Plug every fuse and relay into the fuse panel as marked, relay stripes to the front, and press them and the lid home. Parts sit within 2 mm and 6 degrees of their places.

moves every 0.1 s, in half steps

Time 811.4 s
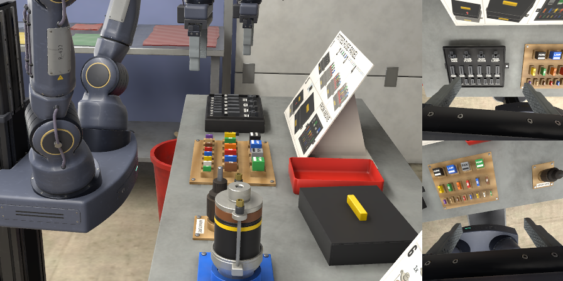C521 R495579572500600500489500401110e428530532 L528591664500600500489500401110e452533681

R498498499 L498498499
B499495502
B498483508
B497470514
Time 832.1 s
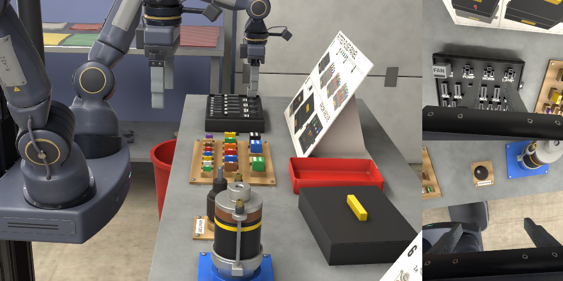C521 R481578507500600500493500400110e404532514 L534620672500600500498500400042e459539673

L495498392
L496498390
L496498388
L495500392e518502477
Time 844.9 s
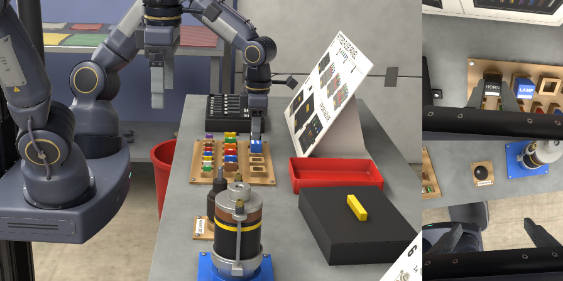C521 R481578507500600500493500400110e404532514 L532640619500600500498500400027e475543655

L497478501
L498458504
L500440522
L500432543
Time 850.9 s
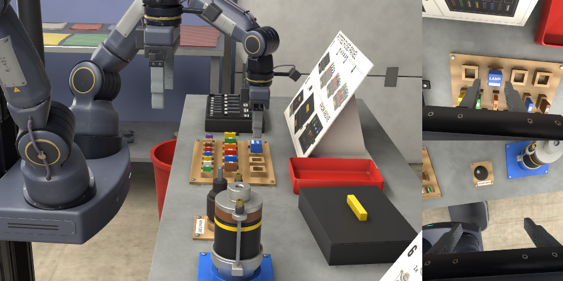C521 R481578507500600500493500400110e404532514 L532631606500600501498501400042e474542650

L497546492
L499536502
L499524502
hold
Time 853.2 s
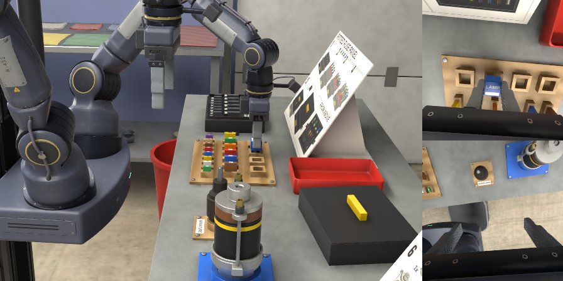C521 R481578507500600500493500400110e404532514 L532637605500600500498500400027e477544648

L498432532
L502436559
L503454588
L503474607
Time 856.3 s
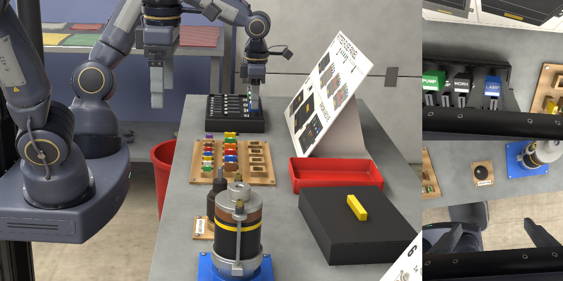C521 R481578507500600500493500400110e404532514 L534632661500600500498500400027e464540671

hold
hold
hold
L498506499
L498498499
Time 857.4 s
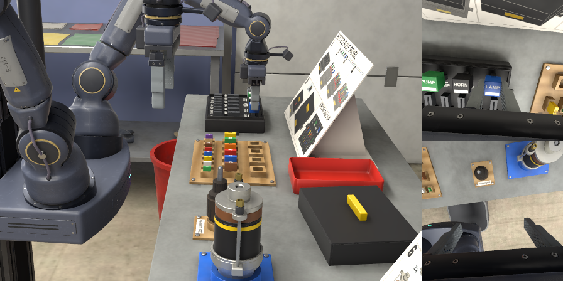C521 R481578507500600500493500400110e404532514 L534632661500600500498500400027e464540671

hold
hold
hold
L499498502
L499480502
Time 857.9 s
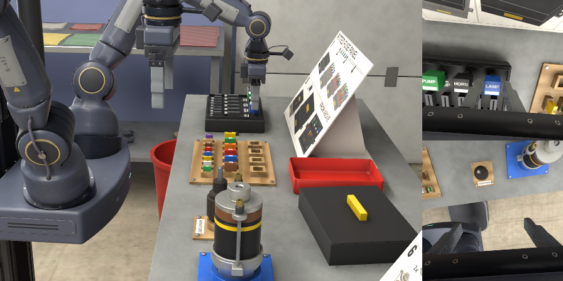C521 R481578507500600500493500400110e404532514 L534631661500600500498500400038e464540671

L495464496
L486462466
L477472436
L469484412
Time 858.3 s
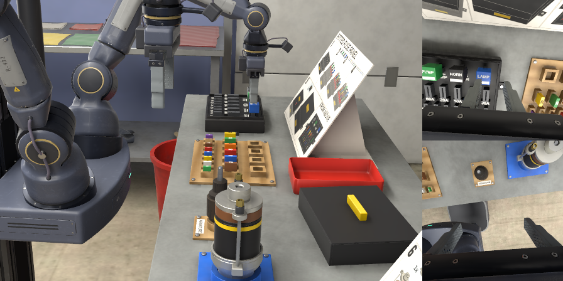C521 R481578507500600500493500400110e404532514 L532625654500600500498500400038e460538669

L465492401
L465498397
L465500397
L464500394e509498478
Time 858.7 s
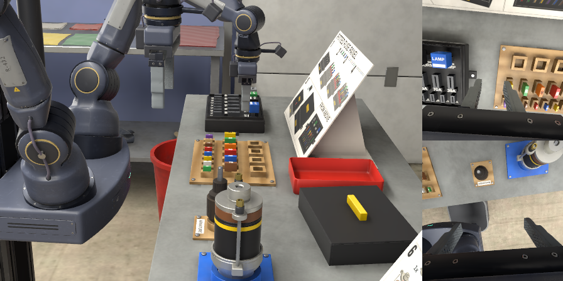C521 R481578507500600500493500400110e404532514 L526624635500600500498500400038e460536663

L463502396
L464510399
L466520404
L474536422
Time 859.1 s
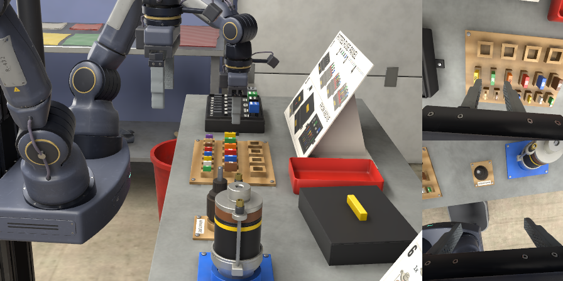C521 R481578507500600500493500400110e404532514 L519625613500600501498501400038e463536657

L480550444
L488552471498500499500
L493550491
L498538499
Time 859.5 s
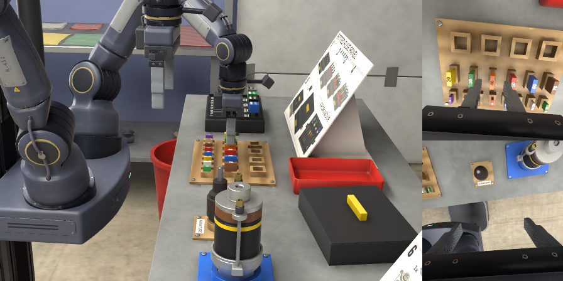C521 R481578507500600500493500400110e404532514 L516637603500600500498500400038e468538651

L499524502
L499512502
hold
hold
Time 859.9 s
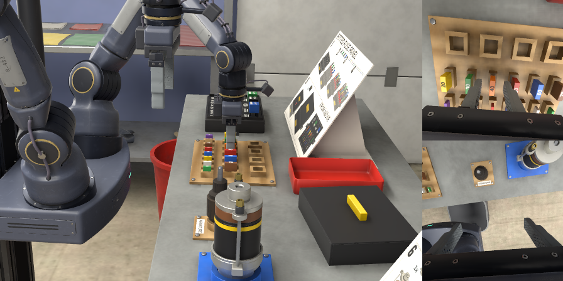C521 R481578507500600500493500400110e404532514 L516640603500600500498500400038e470539650

hold
hold
hold
L499498502
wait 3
L497498501500500500462
hold
hold
L499500502
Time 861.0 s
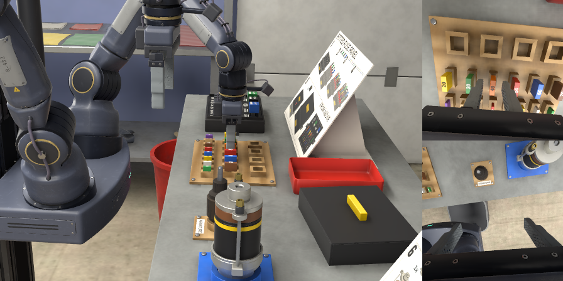C521 R481578507500600500493500400110e404532514 L516640603500600500498500400025e470539651

hold
hold
hold
hold
L497488501
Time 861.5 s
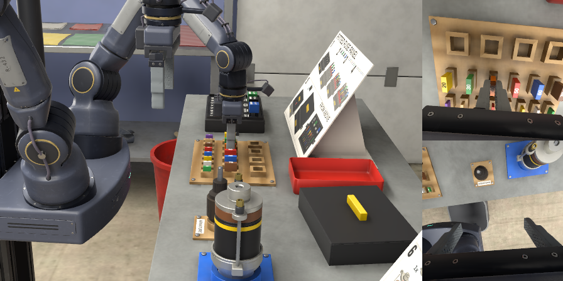C521 R481578507500600500493500400110e404532514 L516640603500600500498500400008e470539651

L497470501
L498450510
L500434526
L502436553
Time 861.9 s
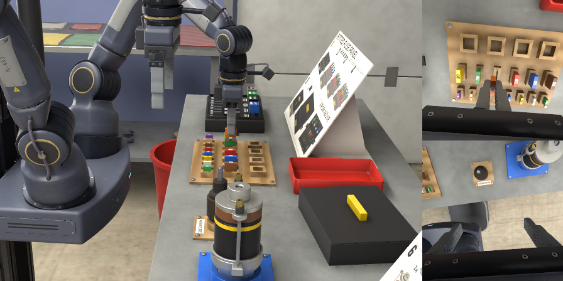C521 R481578507500600500493500400110e404532514 L516631606500600500498500400008e465537654

L503452581
L504472601
L503486607
L504494610
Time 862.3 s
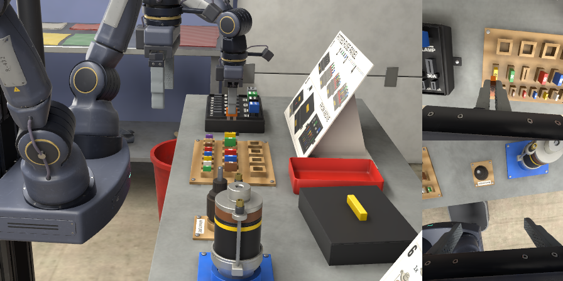C521 R481578507500600500493500400110e404532514 L517624628500600499498499400008e456534663

L504498610
L505500613
L504500612
L504498610
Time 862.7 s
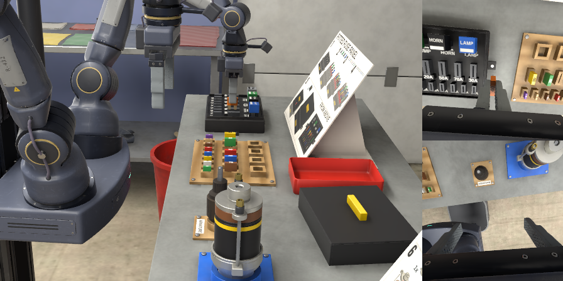C521 R481578507500600500493500400110e404532514 L518624651500600499498499400008e450534670

L505498608
L504500610
L504500610
L503498607
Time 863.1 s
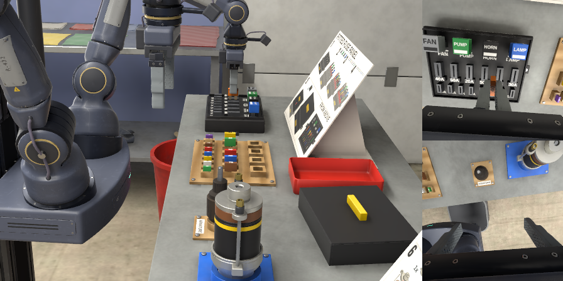C521 R481578507500600500493500400110e404532514 L519624675500600500498500400008e447535674

L504498606
L504500599
L502504590
L500506574
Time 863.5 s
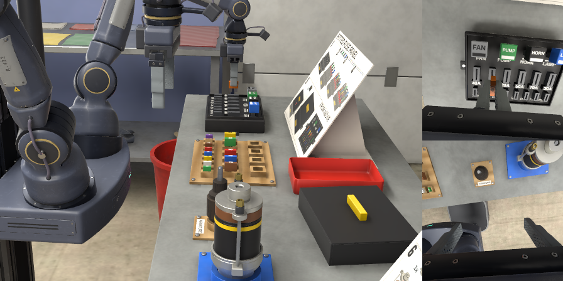C521 R481578507500600500493500400110e404532514 L520625695500600500498500400008e450537677

L502508559
L501512539
L501516520
L498514506
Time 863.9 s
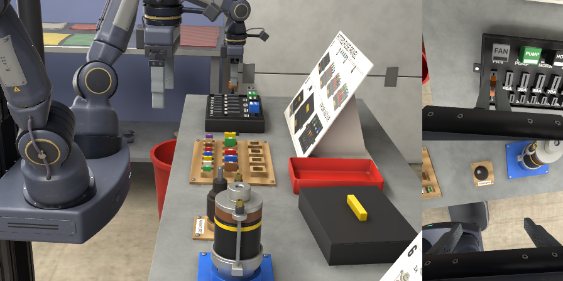C521 R481578507500600500493500400110e404532514 L521628702500600500498500400008e452539679

hold
hold
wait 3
L499498497
hold
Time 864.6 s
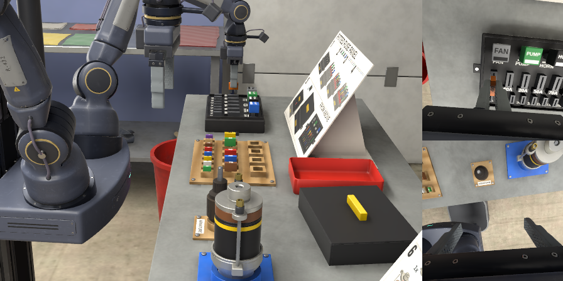C521 R481578507500600500493500400110e404532514 L521628702500600500498500400008e452539679

hold
hold
L498502499
L496504498
L496508498
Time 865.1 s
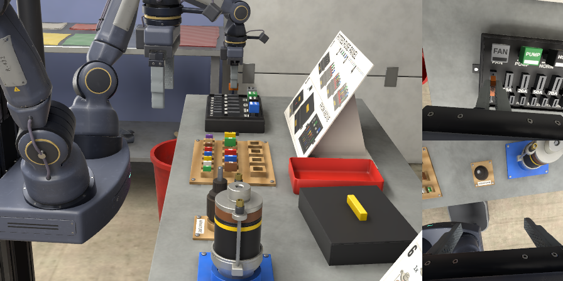C521 R481578507500600500493500400110e404532514 L521629702500600500498500400008e453539679

L498510499
L498518499
L498524499
L498524499
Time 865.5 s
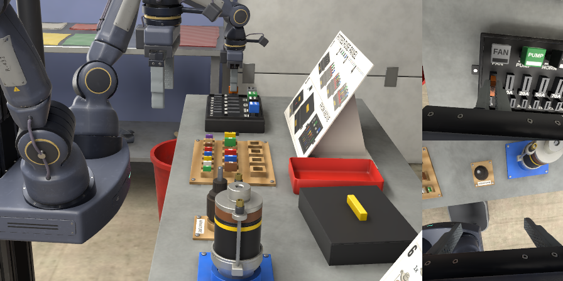C521 R481578507500600500493500400110e404532514 L521631702500600500498500400008e454539680

L498522499
hold
L498514499
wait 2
L498506499
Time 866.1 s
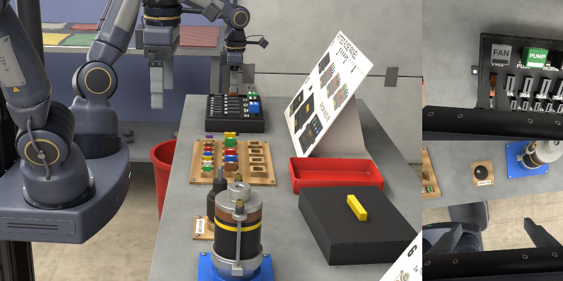C521 R481578507500600500493500400110e404532514 L521632702500600500498500400008e454540680

L498498499
hold
L496496498
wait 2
L498496499500500500514
hold
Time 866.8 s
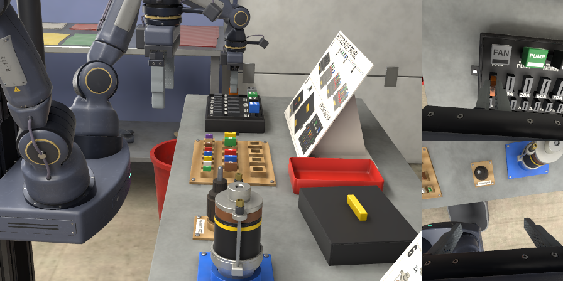C521 R481578507500600500493500400110e404532514 L521632702500600500498500400008e454540680

hold
hold
hold
hold
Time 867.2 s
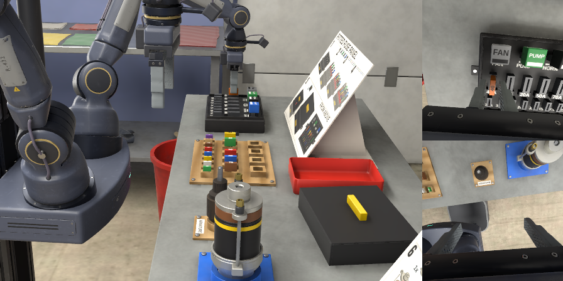C521 R481578507500600500493500400110e404532514 L521632702500600500498500400022e454539680

L498490499
L498472499
L497462481
L495468448
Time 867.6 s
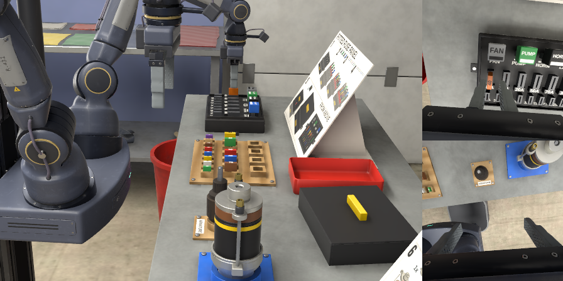C521 R481578507500600500493500400110e404532514 L521627701500600500498500400022e452538679

L493482417
L494490400
L493494391
L491496390
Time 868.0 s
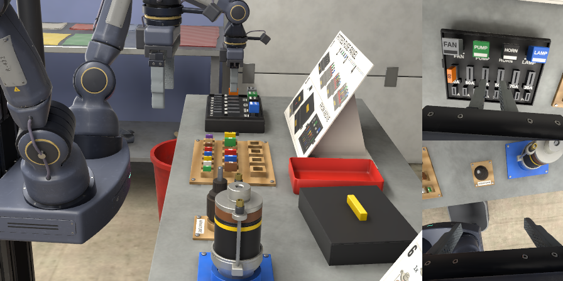C521 R481578507500600500493500400110e404532514 L520625678500600500498500400022e448535675

L491498390
L493498391
L493500391
L492500393
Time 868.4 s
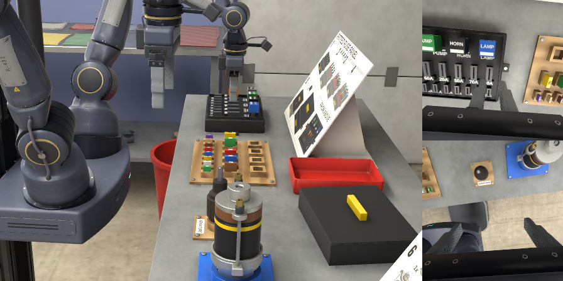C521 R481578507500600500493500400110e404532514 L519625657500600501498501400022e449534671

L493500391
L493498391
L492498393
L491498395
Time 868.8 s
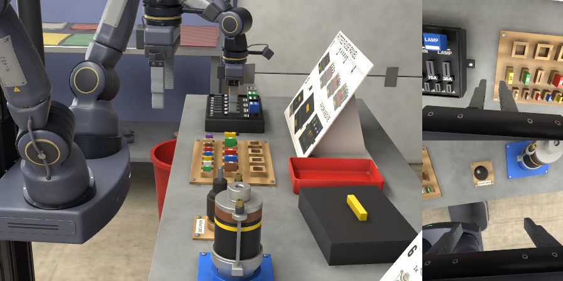C521 R481578507500600500493500400110e404532514 L518625634500600501498501400022e454534665

L492498393
L493498391e539508464
L493500391
L494500394
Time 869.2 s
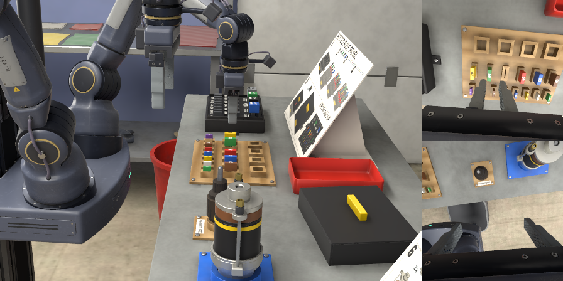C521 R481578507500600500493500400110e404532514 L516625608500600501498501400022e462535657

L493504391
L492512393
L492526408
L495540429
